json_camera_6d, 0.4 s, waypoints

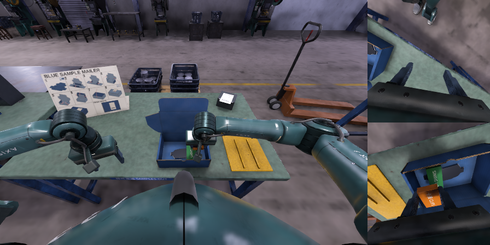R 65 102 549, 1 47 88, -100 1 1, 48. L -273 149 447, 0 69 72, -94 24 -23, 77. Base. Head 0 46. Camera 586, 0 -70 -72
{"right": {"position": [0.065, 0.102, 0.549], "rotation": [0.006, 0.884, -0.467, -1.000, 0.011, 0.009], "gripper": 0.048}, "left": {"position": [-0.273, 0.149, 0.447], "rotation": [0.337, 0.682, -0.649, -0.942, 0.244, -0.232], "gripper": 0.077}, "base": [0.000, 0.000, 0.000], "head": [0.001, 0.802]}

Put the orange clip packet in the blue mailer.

{"right": {"position": [-0.022, 0.118, 0.567], "rotation": [0.004, 0.936, -0.353, -1.000, 0.008, 0.011], "gripper": 0.038}, "left": {"position": [-0.273, 0.149, 0.447], "rotation": [0.337, 0.682, -0.649, -0.942, 0.245, -0.231], "gripper": 0.077}, "base": [0.000, 0.000, 0.000], "head": [0.001, 0.801]}
